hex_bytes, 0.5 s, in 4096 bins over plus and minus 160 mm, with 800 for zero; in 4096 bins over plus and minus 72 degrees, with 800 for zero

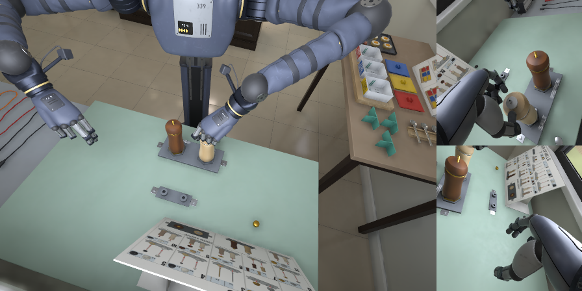R -349 519 371, 0 100 0, 78 0 -63, 68, tips 15 5 125, 24 88 126, 7 88 125, -10 40 66, -21 39 60. L 16 545 404, -8 98 20, 82 -5 58, 23, tips 16 -20 107, 17 -74 108, 6 -44 72, -10 -40 64, -22 -40 57. Base. Camera 711, 7 83 55, 100 -9 0

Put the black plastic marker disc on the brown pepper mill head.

8008008008008008004A9800800800800800800800800800800800800800800800806800659800800800C138008008007F480680180080080F8018018147FC80E80D800800800
